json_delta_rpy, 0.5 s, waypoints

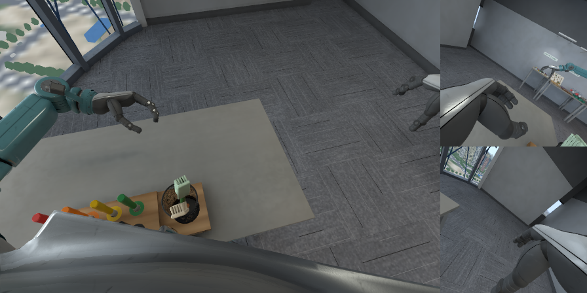R 560 -411 218, 14 2 -99, 98 17 14, 96, tips 15 -9 124, 21 103 125, 4 102 125. L 410 264 195, -46 -82 -34, -88 46 10, 42, tips 15 -19 124, 21 -75 125, 4 -75 125. Base. Head 10 60. Camera 128 12 615, 50 9 -86, 18 -98 0

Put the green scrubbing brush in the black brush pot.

{"right": {"position": {"x": 0.0, "y": 0.4, "z": 0.2}, "rotation": {"roll": 0.5, "pitch": 0.1, "yaw": 0.3}, "grip": 0.99, "thumb": {"thumb_x": 0.1, "thumb_y": 0.9, "thumb_z": 1.0}, "index": {"index_x": -0.1, "index_y": 0.2, "index_z": 0.3}, "middle": {"middle_x": 0.1, "middle_y": 0.2, "middle_z": 0.0}}, "left": {"position": {"x": 55.2, "y": 107.5, "z": 14.7}, "rotation": {"roll": 0.2, "pitch": -0.4, "yaw": 18.5}, "thumb": {"thumb_x": -0.2, "thumb_y": -0.5, "thumb_z": 0.0}, "index": {"index_x": 0.0, "index_y": -0.1, "index_z": 0.0}, "middle": {"middle_x": 0.0, "middle_y": -0.1, "middle_z": 0.0}}, "base": {"forward": 0.0, "left": -0.1, "turn_left": 0.0}}
